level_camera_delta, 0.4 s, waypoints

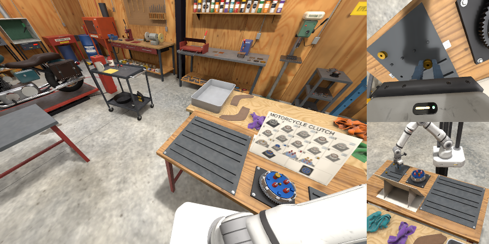R 685 675 115, 1 100 -2, -52 2 85, 22. Base. Camera 1584, 0 68 74, 100 0 0

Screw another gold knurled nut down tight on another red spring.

R462468521500421501478 B501500500
